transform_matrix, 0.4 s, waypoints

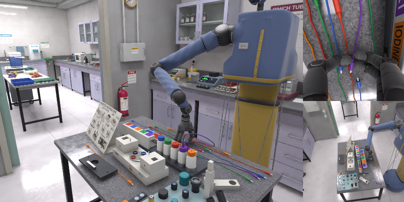R 541 -247 6, 0 0 -100, 94 -33 0, 6, tips 0 -16 159, 15 12 160, -15 12 160. Base. Camera 1671 472 690, -71 -65 -27, -67 74 -1
matrix: 0.331 0.944 -0.005 0.541 0.944 -0.331 -0.001 -0.247 -0.003 -0.004 -1.000 0.006; gripper: 0.006; thumb: 0.000 -0.016 0.159; index: 0.015 0.012 0.160; middle: -0.015 0.012 0.160
base: 0.000 0.000 0.000

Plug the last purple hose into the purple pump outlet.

matrix: 0.331 0.944 -0.002 0.541 0.944 -0.331 -0.002 -0.247 -0.002 -0.001 -1.000 0.006; gripper: 0.000; thumb: 0.000 -0.015 0.158; index: 0.015 0.004 0.160; middle: -0.015 0.010 0.160
